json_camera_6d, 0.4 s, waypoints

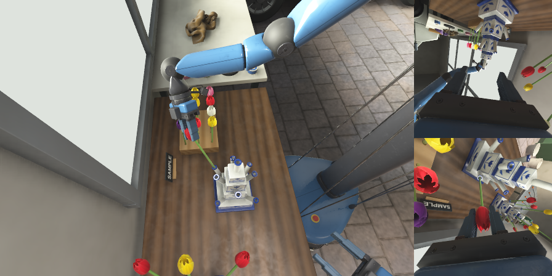R -54 -7 711, 22 91 36, 64 14 -75, 30. L 313 284 533, -63 -57 53, -75 61 -24, 67. Base. Camera 1618, -7 -48 -87
{"right": {"position": [-0.054, -0.007, 0.711], "rotation": [0.732, -0.399, 0.551, 0.643, 0.140, -0.753], "gripper": 0.030}, "left": {"position": [0.313, 0.284, 0.533], "rotation": [0.193, 0.551, 0.812, -0.753, 0.614, -0.237], "gripper": 0.067}, "base": [0.000, 0.000, 0.000]}

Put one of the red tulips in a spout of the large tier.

{"right": {"position": [-0.044, 0.009, 0.726], "rotation": [0.735, -0.393, 0.552, 0.637, 0.122, -0.761], "gripper": 0.028}, "left": {"position": [0.314, 0.284, 0.533], "rotation": [0.193, 0.551, 0.812, -0.753, 0.614, -0.237], "gripper": 0.067}, "base": [0.000, 0.000, 0.000]}
